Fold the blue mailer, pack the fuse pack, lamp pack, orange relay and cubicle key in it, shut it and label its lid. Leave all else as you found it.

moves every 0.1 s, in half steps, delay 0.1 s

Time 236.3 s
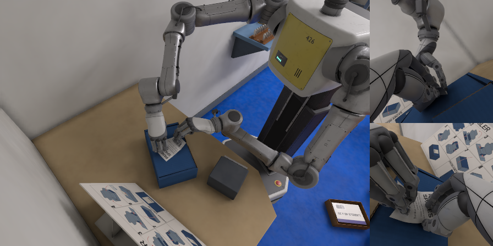C550 R486680369507600501513501401022t515531634i525570635m506567634r489571632e505600471 L501676376426564478561577518000t518455635i524443635m506444636r489446631e623683343

R501512504m500505502 Lt501490496i499505498m500504497
R501512504i500501501m500506503 Lt501489496m500505497
Rm500506503 Lt501488496i499506498m500506497
Lt501489496
Ri500502500m500507503 Lt501486495i499508497m500507497
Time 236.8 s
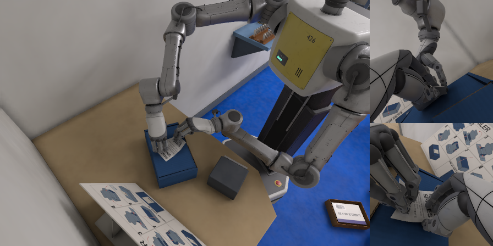C550 R486680369506600501513500401022t515531634i525569635m506568634r489571632e505600471 L501676376426564478561577518000t518454634i525443635m506444635r489446631e624682343

R500500502 Lt502478490i497513494m499509495r500502499
R501488504m500508503 Lt503475488i497514494m499510495
R499474508m500508503 Lt503474488m499511495
R495468519m501505502 Lt503475488i496514493
R488474542i500499500m500500501 Lt502480491i495513494m500507496
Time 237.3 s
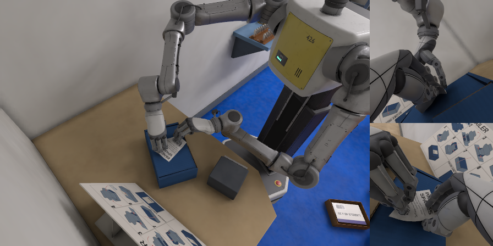C550 R486677370507600502513501401027t515531634i525571635m506576637r489571632e505599472 L500676376426564478561577518000t518452633i527444635m505447634r489448630e624682343

R481488561m500496499 Lt501485494i496511495m501505497r500499501
R478502572m500495498e496500557 Lt501486494i498513495
R480510568500500498500e497504549 L500498500t501485494e492504499
R487516548m500498499 L495490497t501485494r500501500e488504498
R494522525 L491482493t501485494e481500497
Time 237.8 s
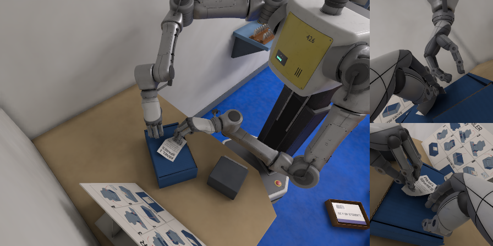C550 R481677385507600501512500401024t515531634i525570635m507571635r489571632e503597485 L501676376426564478561577518000t518452633i526444636m506447634r489447631e624682343

R499520508 L486472488t501485494e479488493
R503520504 L484470484t501485494r500501500e476488489
R504512501 L479470481t501485494e474486488
L477474479t501485494
L477478481t501485494r500501500
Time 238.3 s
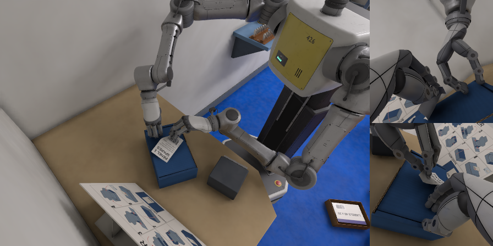C550 R480680387507600501513500401023t515531634i525570635m507571635r489571632e503599487 L496669373426564478561577518000t518452633i526444636m506447634r489449631e619680341

L482480485t501485494
Rm500500501 L488478490t501485494
L493480493t501485494r500501499
L495488497t501485494
Lt501485494
